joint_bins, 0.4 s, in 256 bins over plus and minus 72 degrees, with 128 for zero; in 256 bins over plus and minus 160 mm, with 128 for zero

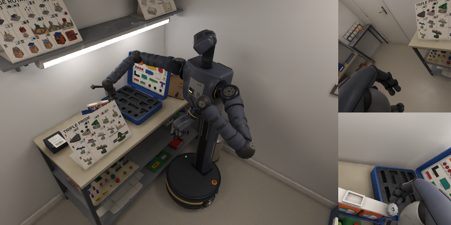R joints 95 66 -112 84 68 -99 136, 478 -551 209, 0 0 -100, -46 -89 0, 34, tips 15 23 124, 24 71 125, 6 73 125, -10 41 62, -22 40 56. L joints 58 53 -30 133 70 -101 41, 438 203 389, -1 0 -100, -94 34 1, 21, tips 15 -29 125, 24 -65 125, 7 -65 125, -10 -41 66, -21 -39 60. Torso joints 839. Base. Camera 995 766 1192, -50 -58 -64, -77 64 2

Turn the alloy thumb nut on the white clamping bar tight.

134 149 123 155 100 159 78 90 128 128 128 128 128 128 128 128 128 128 128 130 128 127 130 128 128 128 128 128 128 128 57 128 128 128 128 128 128 128 128 128 128 128 128 128 128 128 128 128 128 128
